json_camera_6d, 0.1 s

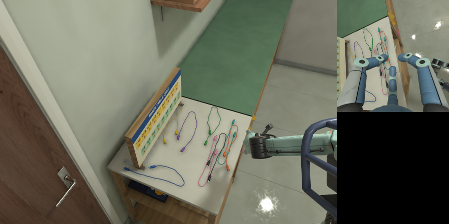R 374 136 1153, 20 5 98, 37 92 -12, 28, tips 0 -22 147, 19 11 146, -19 11 146. Base. Camera 1198, -6 -68 -73
{"arm": {"position": [0.374, 0.136, 1.153], "rotation": [0.908, -0.385, -0.164, 0.369, 0.922, -0.119], "gripper": 0.028, "thumb": [0.000, -0.022, 0.147], "index": [0.019, 0.011, 0.146], "middle": [-0.019, 0.011, 0.146]}, "base": [0.000, 0.000, 0.000]}

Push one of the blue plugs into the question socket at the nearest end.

{"arm": {"position": [0.374, 0.135, 1.153], "rotation": [0.909, -0.385, -0.162, 0.369, 0.922, -0.119], "gripper": 0.028, "thumb": [0.000, -0.022, 0.147], "index": [0.019, 0.011, 0.147], "middle": [-0.019, 0.011, 0.147]}, "base": [0.020, -0.035, 0.054]}
